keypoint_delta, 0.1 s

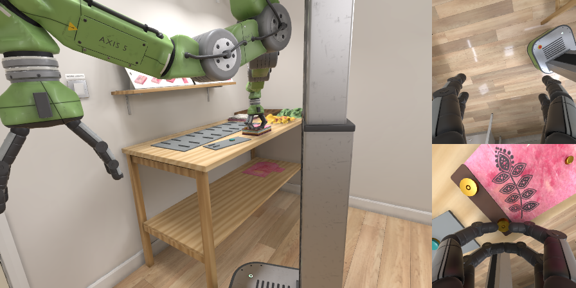R 222 286 1348, 2 99 -11, 97 0 23, 14, tips 19 -15 130, 18 15 130, -18 5 129, -18 -5 128. L -243 129 327, 0 100 0, 80 0 61, 126, tips 18 74 147, 18 -74 147, -18 -74 147, -18 74 147. Base. Camera 324, -2 25 97, 100 7 0

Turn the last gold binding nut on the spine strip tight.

R500499500514501504487501498t499519487i500472481m500476481r500524481 L500500500 B500500500
